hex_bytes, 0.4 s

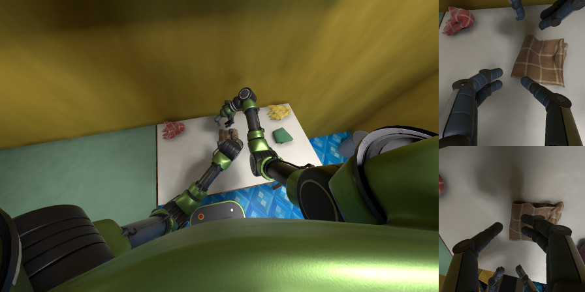R 18 744 526, -24 97 -5, 95 25 19, 30, tips 0 -24 145, 12 23 146, -12 23 146. L 27 743 393, -36 78 50, 93 25 29, 30, tips 0 24 145, 12 -23 147, -12 -23 146. Base. Head -11 63. Camera 853, 0 89 45, 100 0 0

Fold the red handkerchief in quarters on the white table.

8007E58027FE800800C258008008008008008008008008008007E58037FF8007FFC31800800800800800800800800800800807802800800
